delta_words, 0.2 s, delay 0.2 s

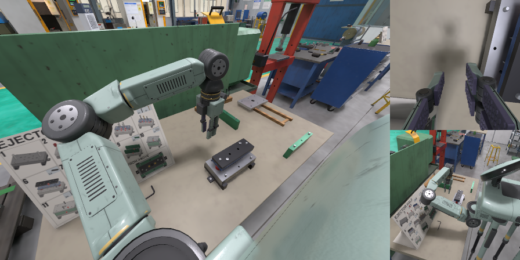R 51 354 386, 1 100 -1, 65 -1 -76, 30. Base. Camera 505, 0 67 74, 100 0 0

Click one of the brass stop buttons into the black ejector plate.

R left 58 down 6 away 85 tipaway 1 ccw 12 B500500500
